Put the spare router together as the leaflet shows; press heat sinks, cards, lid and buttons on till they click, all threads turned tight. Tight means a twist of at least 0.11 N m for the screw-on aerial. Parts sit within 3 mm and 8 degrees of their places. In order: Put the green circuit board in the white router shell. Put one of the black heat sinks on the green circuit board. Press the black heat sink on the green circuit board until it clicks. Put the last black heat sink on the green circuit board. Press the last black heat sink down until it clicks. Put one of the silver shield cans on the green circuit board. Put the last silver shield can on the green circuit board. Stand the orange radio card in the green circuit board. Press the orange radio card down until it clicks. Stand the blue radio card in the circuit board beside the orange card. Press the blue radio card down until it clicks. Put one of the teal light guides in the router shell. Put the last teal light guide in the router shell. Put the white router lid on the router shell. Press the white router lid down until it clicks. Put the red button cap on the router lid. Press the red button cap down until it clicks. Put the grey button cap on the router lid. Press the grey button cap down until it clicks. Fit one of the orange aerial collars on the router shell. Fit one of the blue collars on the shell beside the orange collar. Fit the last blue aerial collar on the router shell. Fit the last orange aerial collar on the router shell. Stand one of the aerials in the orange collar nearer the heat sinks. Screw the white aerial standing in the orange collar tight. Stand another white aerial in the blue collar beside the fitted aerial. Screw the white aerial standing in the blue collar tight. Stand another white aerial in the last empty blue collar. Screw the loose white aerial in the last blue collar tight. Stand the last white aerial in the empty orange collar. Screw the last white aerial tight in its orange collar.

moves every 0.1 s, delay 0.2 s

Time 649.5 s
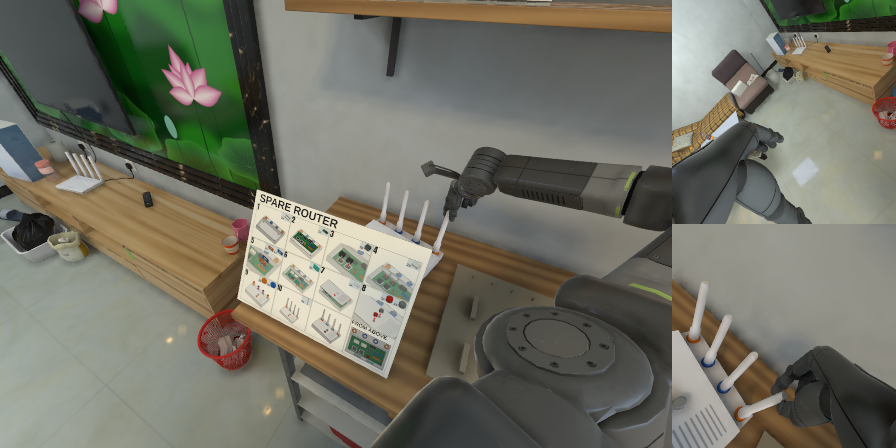C542 R578615392501600502534498594000t508538624i524553626m506545569r490542562l479541556e612546305 L373554217500600500576500435096t515512623i521394624m504394625r487393622l472396602e408535130 E461540

Rt510509497i496489495
Rt510511496
hold
hold
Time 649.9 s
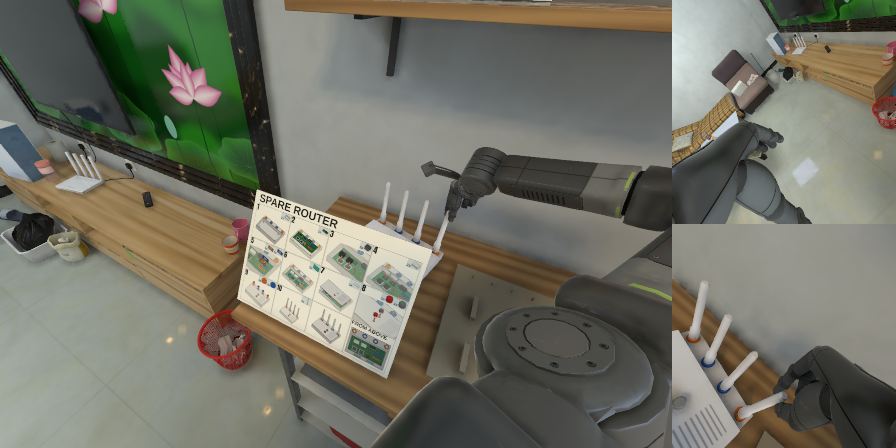C542 R578615392501600502534498594000t512535624i518555626m506545569r490542562l479541556e612546305 L373553217500600500576500435096t515512623i521394624m504394625r487393622l472396602e408535130 E461540

Rt504498500i498502500
Rt504495500i498505500
Ri498505500
Rt499497500i503504500
